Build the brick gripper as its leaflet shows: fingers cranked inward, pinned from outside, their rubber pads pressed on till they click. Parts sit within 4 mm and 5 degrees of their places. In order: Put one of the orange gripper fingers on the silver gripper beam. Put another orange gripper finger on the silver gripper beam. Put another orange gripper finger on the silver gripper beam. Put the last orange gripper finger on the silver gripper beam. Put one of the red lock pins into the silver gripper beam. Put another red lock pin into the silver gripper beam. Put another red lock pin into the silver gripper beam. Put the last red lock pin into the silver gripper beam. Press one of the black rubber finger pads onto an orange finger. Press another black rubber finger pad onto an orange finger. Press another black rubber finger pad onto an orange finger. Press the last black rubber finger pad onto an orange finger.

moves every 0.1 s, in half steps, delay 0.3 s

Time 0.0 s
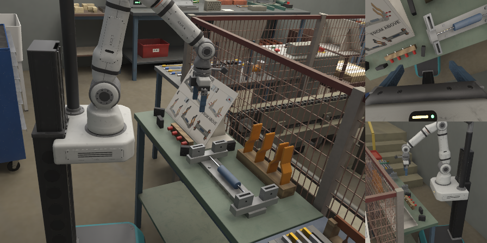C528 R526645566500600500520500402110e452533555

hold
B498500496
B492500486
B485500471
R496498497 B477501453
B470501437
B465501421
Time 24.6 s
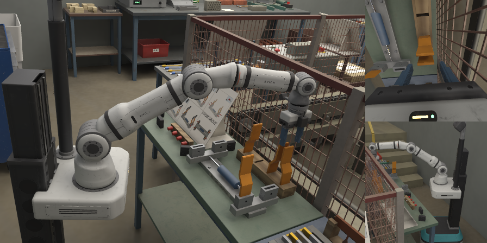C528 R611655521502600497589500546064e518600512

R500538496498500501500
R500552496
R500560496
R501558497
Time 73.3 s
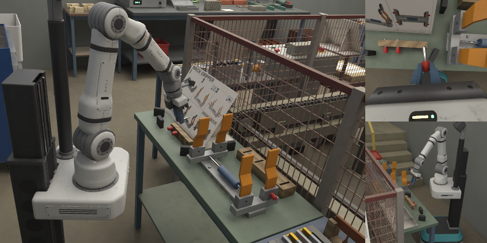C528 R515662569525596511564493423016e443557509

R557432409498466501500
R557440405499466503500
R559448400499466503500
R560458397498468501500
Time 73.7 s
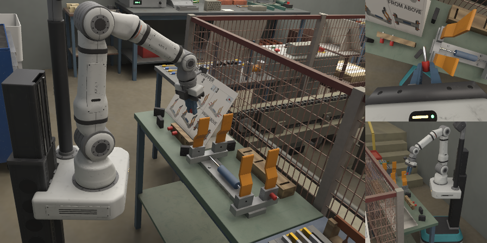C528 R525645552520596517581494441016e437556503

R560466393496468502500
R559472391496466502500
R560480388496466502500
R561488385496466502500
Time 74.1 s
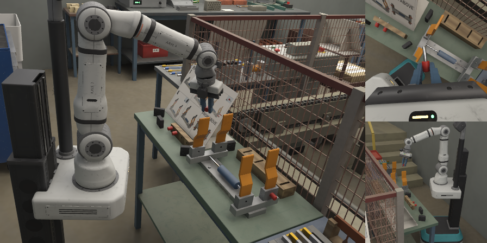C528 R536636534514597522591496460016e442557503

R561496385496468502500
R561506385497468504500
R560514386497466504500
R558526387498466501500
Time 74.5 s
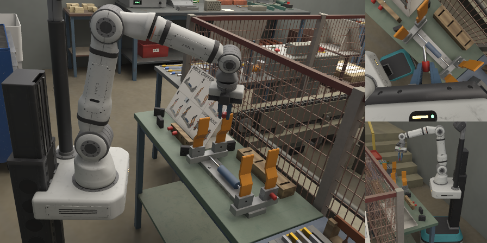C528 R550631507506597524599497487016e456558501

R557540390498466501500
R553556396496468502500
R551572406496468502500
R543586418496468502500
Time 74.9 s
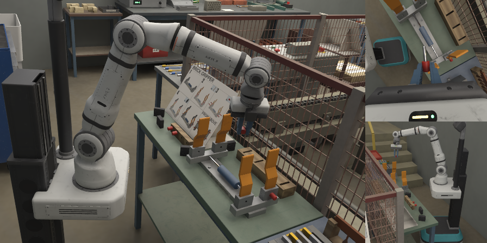C528 R561634487500597524600498509016e475565492

R538600429496470502500
R531612444496476502500
R525620455497482499500
R517622470497486499500
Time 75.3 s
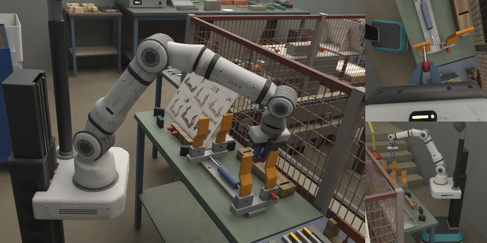C528 R572652466492597522594500535016e492576483

R510622484497490499500
R505610497
R498588510500498500500
R492558517
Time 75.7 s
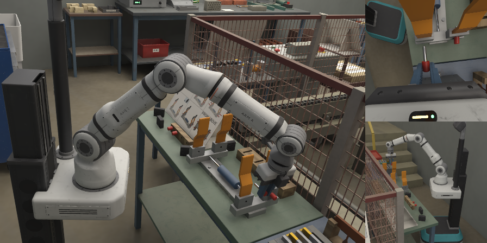C528 R576675459490597520590500544016e503586477

R490528520
R491508518
hold
R499500503
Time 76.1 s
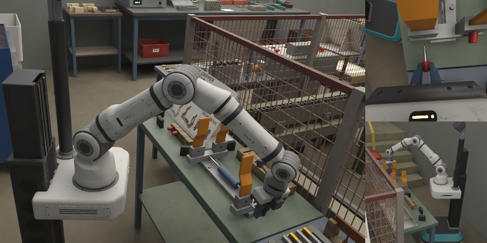C528 R576691461489597520589500546016e506589477

hold
hold
R499498503
R496500506
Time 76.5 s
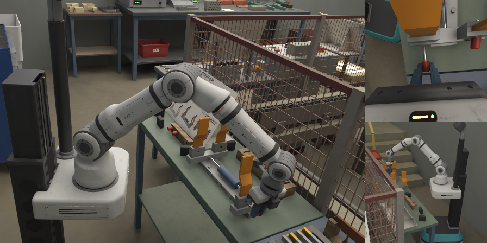C528 R575692463490597520589500546016e506589478

R496500511
R494498511
R493498510
R493498510
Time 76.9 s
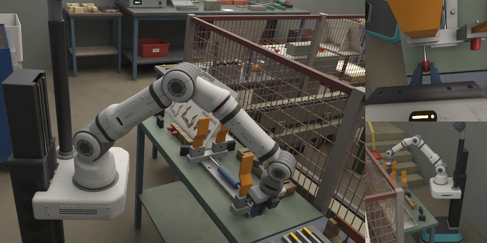C528 R575692465490597520589500546016e506588479

R496500511
R496500511
R493500510
R493498510
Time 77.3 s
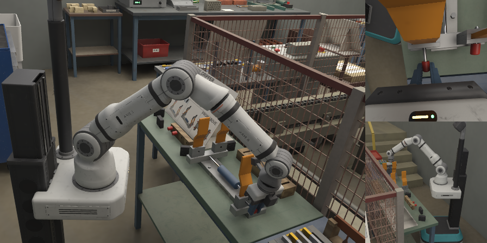C528 R573692466490597520589500546016e505587480

R494498511
R494500511
R493500510
R495498509
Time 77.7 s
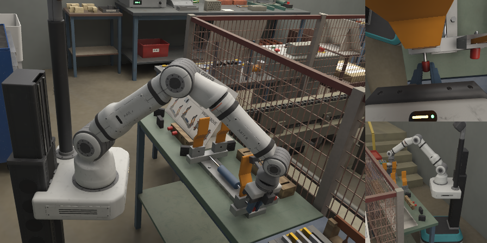C528 R572692469490597520589500546016e504586481

R494498511
R494500511
R493500510
R495500509
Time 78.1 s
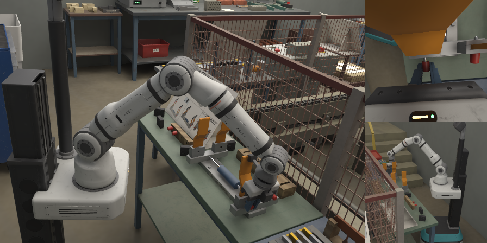C528 R571692471490597520589500546016e503585482

R493500510
R494498511
R492498512
R498498501500500500500
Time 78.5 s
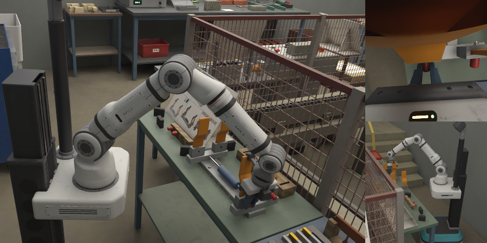C528 R570692473490598519589500546016e502584483

hold
hold
R499500503
hold
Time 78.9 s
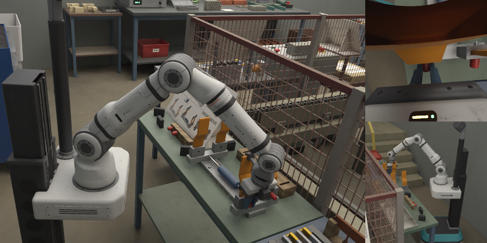C528 R570692472490598519589500546016e502584483

hold
R499500503501500502516
hold
hold
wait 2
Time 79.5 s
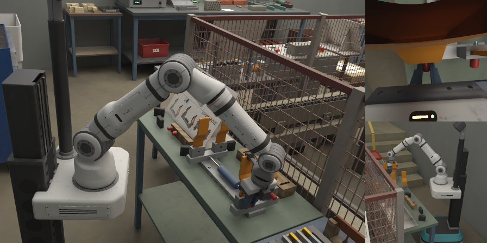C528 R570692473489598519589500546020e503584483

hold
hold
R503492492
R508484483
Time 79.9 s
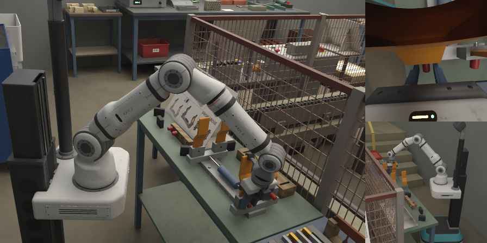C528 R570692473489598519589500546032e503584483

R511470473
R510456464
R489440467
R464428479
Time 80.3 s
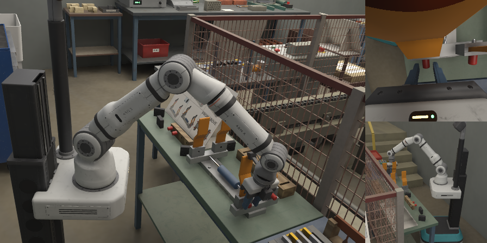C528 R572688470489598520589501546032e502584482

R434420500
R414422518
R402430537500502500500
R398440550500504500500
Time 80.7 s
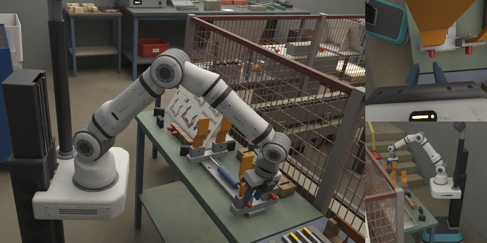C528 R562672466490598519589500546032e493576482

R400454564501514502500
R406466577503524501500
R414484591503536501500
R425498603504546503500
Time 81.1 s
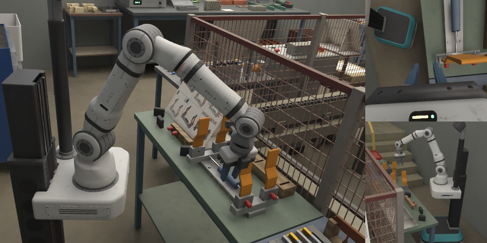C528 R541661477492598520592500539032e471563490

R437512611504554503500
R449522614503556501500
R457530617503556501500
R464534621504556500500
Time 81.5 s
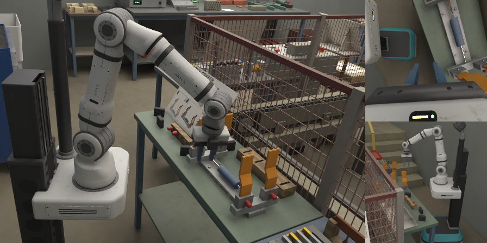C528 R527661496498597523599500510032e451557499

R468536621504556500500
R472536621504554498500
R475536622504554498500
R476536624504556498500
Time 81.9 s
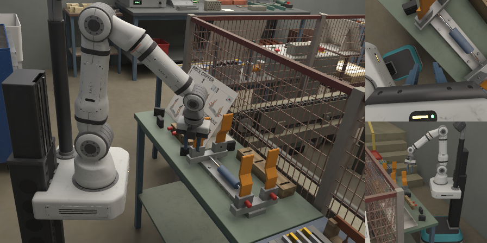C528 R519668521507597523595500470032e440556503

R478534618506554499500
R478530614506550499500
R479528611504546498500
R479530616504542498500
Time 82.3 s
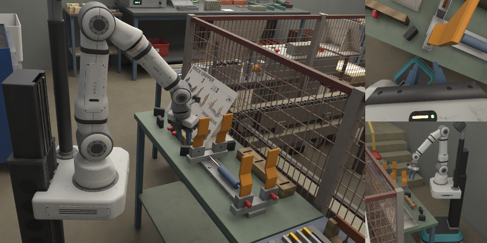C528 R514675546517597519576500435032e442557505

R476534619504536500500
R476534624504526500500
R476536624503514501500
R478538623
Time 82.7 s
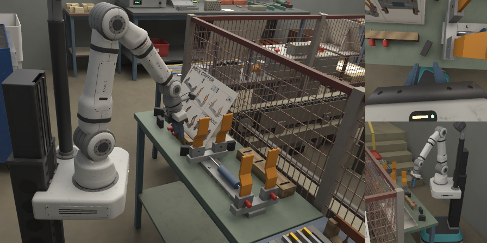C528 R509682569524596514552499415032e450558516

R482540612
R485540591
R492536563
R500532533
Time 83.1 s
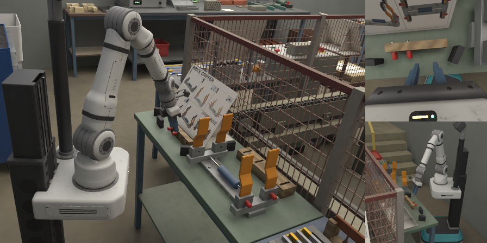C528 R505690596525596512546500411032e457564535

R502524514
hold
hold
hold
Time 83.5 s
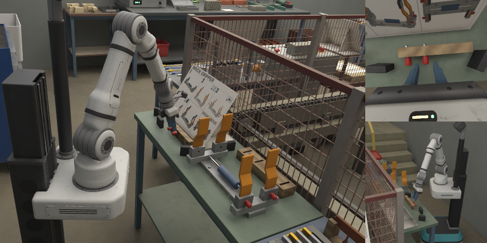C528 R504696602524596513546500411032e460569544

hold
R504514500500502500500
R510530502498502501500
R511538504
R509534505
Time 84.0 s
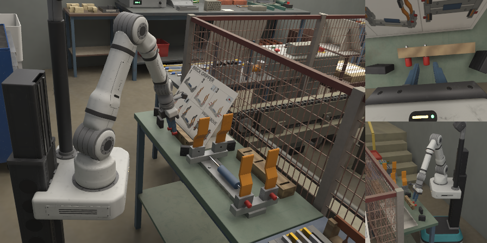C528 R505696603524596513546500411032e461569545

R505520502
hold
hold
hold
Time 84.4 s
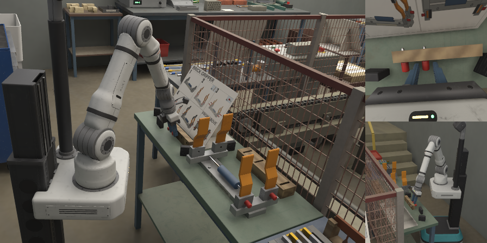C528 R507704603524596512546500411032e464573550

R500500500500500500468
hold
hold
hold
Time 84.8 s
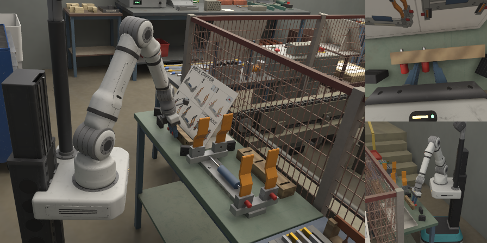C528 R507704603524596512546500411030e464573550

hold
hold
R494500496
R482500491
R470500483
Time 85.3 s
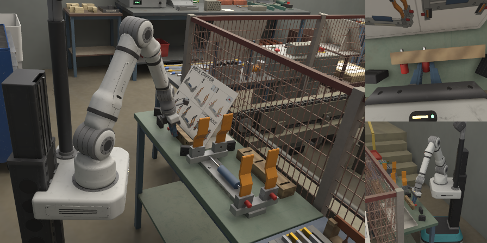C528 R507704603524596512546500411016e464573550

R459500479
R461498474
R469492470500502500500
R489478463501514502500
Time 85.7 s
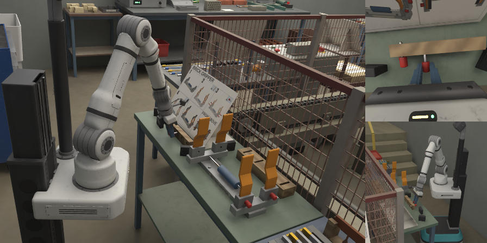C528 R500704600525596512546500411016e462571548

R515466451504528503500
R539460442506544504500
R552460436506560504500
R558466435506568504500
